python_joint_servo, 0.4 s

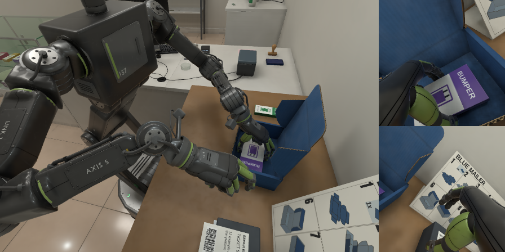R joints 64 60 -68 119 37 -56 49, 532 -202 179, 31 4 -95, 91 29 31, 73, tips 15 3 125, 24 91 126, 6 90 125, -10 40 66, -22 39 59. L joints 45 17 -58 90 17 -76 68, 556 30 29, 4 -17 -98, -99 -13 -1, 79, tips 15 0 124, 24 -94 125, 7 -94 125, -10 -43 56, -22 -42 51. Torso joints 425. Base. Camera 570 -425 609, -36 59 -72, 88 47 -6
right.servo_j([1.114, 1.049, -1.193, 2.082, 0.644, -0.972, 0.861])
right.gripper.move(0.073)
right.move_thumb(0.015, 0.003, 0.125)
right.move_index(0.024, 0.091, 0.126)
right.move_middle(0.006, 0.090, 0.125)
right.move_ring(-0.010, 0.040, 0.066)
right.move_little(-0.022, 0.039, 0.059)
left.servo_j([0.792, 0.301, -1.017, 1.570, 0.290, -1.330, 1.180])
left.gripper.move(0.079)
left.move_thumb(0.015, 0.000, 0.124)
left.move_index(0.024, -0.094, 0.125)
left.move_middle(0.007, -0.094, 0.125)
left.move_ring(-0.010, -0.043, 0.056)
left.move_little(-0.022, -0.042, 0.051)
torso.move(0.425)
base.move(0.000, 0.000, 0.000)

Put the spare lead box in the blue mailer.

right.move_index(0.024, 0.090, 0.126)
right.move_middle(0.006, 0.091, 0.125)
right.move_ring(-0.010, 0.040, 0.065)
right.move_little(-0.021, 0.039, 0.059)
left.servo_j([0.792, 0.300, -1.017, 1.570, 0.290, -1.331, 1.180])
left.gripper.move(0.089)
left.move_thumb(0.015, 0.007, 0.124)
left.move_index(0.024, -0.100, 0.125)
left.move_middle(0.007, -0.099, 0.125)
left.move_ring(-0.010, -0.041, 0.062)
left.move_little(-0.021, -0.039, 0.058)
